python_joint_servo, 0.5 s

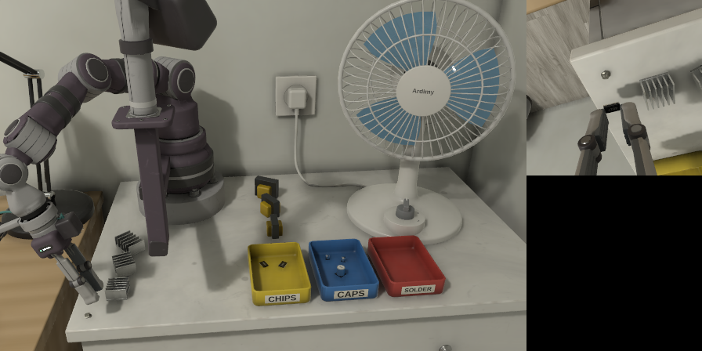R joints -51 -71 -148 50 29 69 -139, -104 -315 832, 38 -1 -93, 4 100 0, 13. Camera 84 -866 1263, 8 89 -44, 100 -9 0
arm.servo_j([-0.890, -1.241, -2.580, 0.877, 0.502, 1.201, -2.430])
arm.gripper.move(0.013)

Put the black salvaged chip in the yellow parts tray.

arm.servo_j([-0.415, -0.979, -2.008, 1.484, 0.720, 0.897, -2.171])
arm.gripper.move(0.011)
